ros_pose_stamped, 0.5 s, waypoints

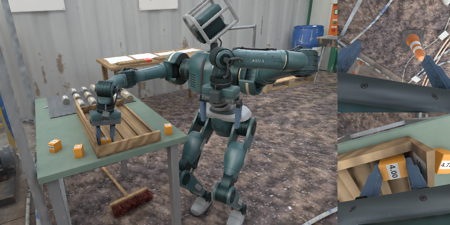R 636 -167 49, 13 -7 -99, 89 -44 15, 41. L 478 251 164, 0 0 -100, 0 100 0, 110. Base. Camera 1193 587 507, -74 -57 -37, -59 80 -5
right_pose: {position: {x: 0.6356, y: -0.1667, z: 0.0487}, orientation: {x: 0.848, y: 0.525, z: 0.039, w: 0.063}}
right_gripper: {position: 0.0409}
left_pose: {position: {x: 0.4784, y: 0.2511, z: 0.1636}, orientation: {x: 0.000, y: -1.000, z: 0.000, w: 0.000}}
left_gripper: {position: 0.1100}
base: {forward: 0.0000, left: 0.0000, turn_left: 0.000}

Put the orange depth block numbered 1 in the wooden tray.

right_pose: {position: {x: 0.6352, y: -0.1634, z: 0.0371}, orientation: {x: 0.850, y: 0.521, z: 0.040, w: 0.064}}
right_gripper: {position: 0.0559}
